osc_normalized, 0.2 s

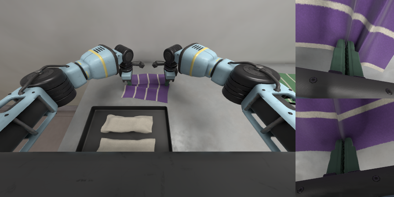R 641 -122 820, 0 0 -100, 100 1 0, 2. L 637 114 820, 0 0 -100, -100 0 0, 3. Base. Head 0 55. Camera 182 0 1310, 57 0 -82, 0 -100 0

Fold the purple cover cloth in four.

[-0.001, -0.004, 0.089, 0.000, 0.000, 0.000, 0.95, 0.001, 0.001, 0.090, 0.000, 0.000, 0.000, 0.94, 0.000, 0.000, 0.000, 0.000, 0.000]
